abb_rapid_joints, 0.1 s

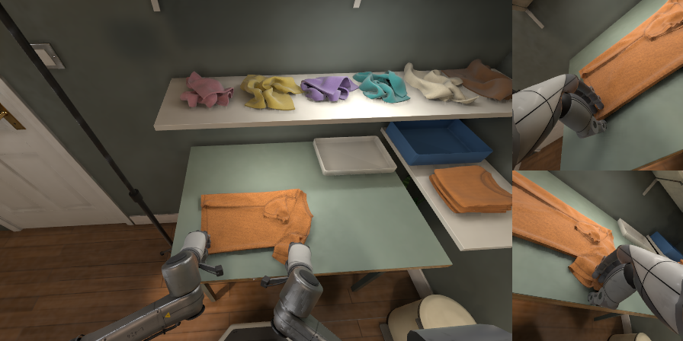R joints -15 18 -51 113 -39 -75 73, 363 -137 818, 8 -2 -100, 95 -30 8, 30, tips 15 27 134, 25 74 135, 7 73 135, -11 73 131. L joints 2 35 -61 114 -22 -70 76, 418 153 817, 7 0 -100, -100 -4 -7, 23, tips 15 -31 134, 25 -70 135, 7 -70 135, -11 -71 131. Torso joints 880. Base. Camera 128 -4 1575, 65 -4 -76, -6 -100 0
T_ROB_R: MoveAbsJ [-14.7,18.2,-51.5,113.1,-39.0,-74.8,72.6], vmax, fine, tool0;
T_ROB_R: g_MoveTo 29.5;
T_ROB_R: Set_thumb [14.7,27.5,134.5];
T_ROB_R: Set_index [24.7,73.5,135.3];
T_ROB_R: Set_middle [6.6,72.9,135.4];
T_ROB_R: Set_ring [-11.1,72.9,131.5];
T_ROB_L: MoveAbsJ [2.0,34.9,-61.4,114.1,-22.0,-69.7,75.8], vmax, fine, tool0;
T_ROB_L: g_MoveTo 22.8;
T_ROB_L: Set_thumb [15.3,-30.9,134.0];
T_ROB_L: Set_index [25.3,-70.0,135.3];
T_ROB_L: Set_middle [6.6,-69.7,135.5];
T_ROB_L: Set_ring [-11.1,-70.5,131.1];
Set_torso [879.7];
Set_base [0.0,0.0,0.0];

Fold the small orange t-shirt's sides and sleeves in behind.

T_ROB_R: MoveAbsJ [-14.3,18.2,-51.3,112.6,-38.9,-74.6,72.8], vmax, fine, tool0;
T_ROB_R: g_MoveTo 11.6;
T_ROB_R: Set_thumb [15.7,33.3,134.3];
T_ROB_R: Set_index [24.7,68.9,135.3];
T_ROB_R: Set_middle [6.6,67.7,135.4];
T_ROB_R: Set_ring [-11.1,67.2,131.5];
T_ROB_L: MoveAbsJ [2.8,35.2,-62.0,113.6,-21.7,-69.7,76.6], vmax, fine, tool0;
T_ROB_L: g_MoveTo 4.0;
T_ROB_L: Set_thumb [16.3,-34.7,133.9];
T_ROB_L: Set_index [25.3,-65.6,135.2];
T_ROB_L: Set_middle [6.6,-64.5,135.5];
T_ROB_L: Set_ring [-11.1,-66.2,131.1];
Set_torso [878.8];
